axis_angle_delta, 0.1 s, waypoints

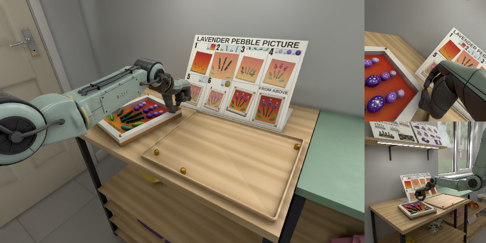R 692 -73 40, 22 -2 -97, 97 -8 22, 1, tips 22 41 129, 25 69 131, 8 54 76, -14 52 68. Base. Camera 50 -395 416, 77 37 -52, 40 -91 -6

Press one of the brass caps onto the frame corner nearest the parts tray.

position: 0.0 0.0 0.3; rotation: -0.06 0.13 0.99 0.8; gripper: 0.0; thumb: 0.1 0.8 -0.4; index: 0.1 -0.8 -0.4; middle: 0.0 0.0 0.0; ring: 0.0 0.0 0.1
base: 0.0 0.0 0.0
